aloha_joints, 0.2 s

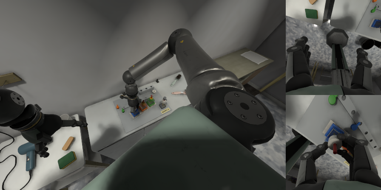R joints 93 41 -127 108 -56 -8 -155, 451 -238 118, -1 -1 -100, 63 -78 0, 30, tips 0 -20 144, 23 18 145, 0 27 147, -23 10 143. L joints 122 33 -107 131 -73 21 -83, 391 124 381, 0 0 -100, 0 -100 0, 126, tips 0 76 145, 23 -74 147, 0 -74 147, -23 -74 147. Torso joints 882. Base. Head -39 53. Camera 113 -47 800, 46 -38 -80, -63 -78 0
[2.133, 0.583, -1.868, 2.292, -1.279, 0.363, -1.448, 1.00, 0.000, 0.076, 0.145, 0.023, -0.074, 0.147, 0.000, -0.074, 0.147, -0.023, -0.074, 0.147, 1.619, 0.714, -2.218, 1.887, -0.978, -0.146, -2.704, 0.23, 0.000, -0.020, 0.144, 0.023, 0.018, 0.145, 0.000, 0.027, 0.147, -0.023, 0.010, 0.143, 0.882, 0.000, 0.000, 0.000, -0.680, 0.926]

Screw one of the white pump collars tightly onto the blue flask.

[2.132, 0.583, -1.868, 2.292, -1.279, 0.362, -1.448, 1.00, 0.000, 0.076, 0.145, 0.023, -0.074, 0.147, 0.000, -0.074, 0.147, -0.023, -0.074, 0.147, 1.581, 0.730, -2.164, 1.871, -1.010, -0.154, -2.359, 0.12, 0.000, 0.004, 0.133, 0.023, 0.005, 0.141, 0.000, 0.001, 0.138, -0.023, 0.006, 0.141, 0.882, 0.000, 0.000, 0.000, -0.679, 0.926]
